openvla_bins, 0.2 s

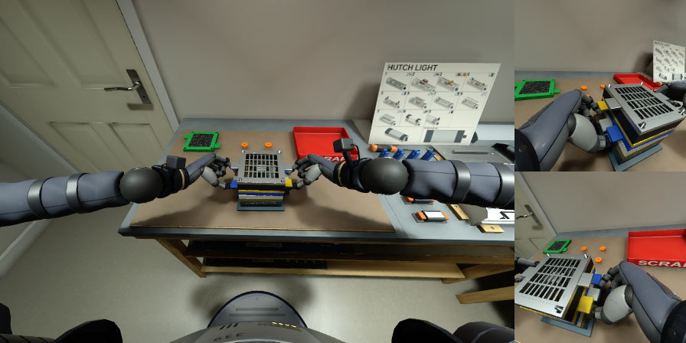R 97 21 496, -72 47 51, 6 -69 73, 26, tips 15 18 125, 14 75 125, 7 44 75, -10 40 66, -21 39 59. L -72 17 500, 75 42 52, -6 82 -57, 26, tips 15 -18 124, 15 -75 125, 6 -44 75, -10 -40 66, -21 -39 59. Base. Head 0 48. Camera 466, 0 -67 -74

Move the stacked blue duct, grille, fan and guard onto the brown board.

128 130 130 128 128 128 68 128 128 128 128 128 128 128 128 128 128 128 128 128 128 128 128 130 130 127 128 128 67 128 128 128 128 128 128 128 128 128 128 128 128 128 128 128 128 128 128 128 128
